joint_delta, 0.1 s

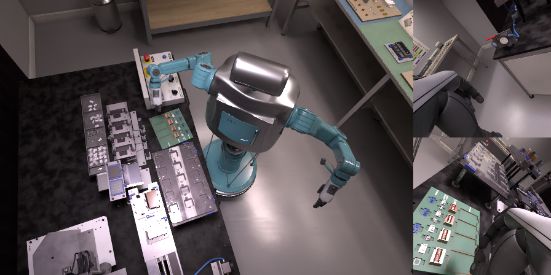R joints -49 14 66 122 88 -82 -67, 121 -469 287, -1 0 -100, 88 48 0, 0, tips 17 36 106, 19 56 108, 6 44 67. L joints -29 37 67 139 71 -92 -2, 265 465 424, 0 0 -100, -100 -1 0, 39, tips 15 -10 124, 15 -84 125, 6 -44 74. Torso joints 320. Base. Camera 798 84 1634, -42 -15 -89, -45 89 6

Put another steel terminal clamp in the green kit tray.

R483478463475507482367500t500503499i501497499m500500500 L500500500500500500500501t499501500i500501500m500500500 B500500500
